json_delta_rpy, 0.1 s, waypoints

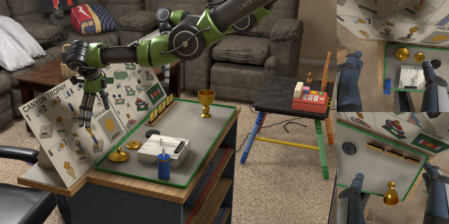R 652 -244 989, 4 1 -100, 41 -91 1, 126, tips 0 -75 146, 12 74 147, -12 74 147. L 717 222 997, 3 0 -100, 0 -100 0, 126, tips 0 75 145, 12 -74 147, -12 -74 147. Base. Camera -15 1388 1614, 34 -85 -41, -93 -37 -1

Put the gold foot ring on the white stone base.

{"right": {"position": {"x": 3.9, "y": -1.2, "z": -2.6}, "rotation": {"roll": 0.1, "pitch": 0.1, "yaw": 0.0}}, "left": {"position": {"x": 2.5, "y": -1.4, "z": -1.2}, "rotation": {"roll": 0.1, "pitch": 0.1, "yaw": 0.0}}, "base": {"forward": 0.5, "left": -0.2, "turn_left": 0.0}}
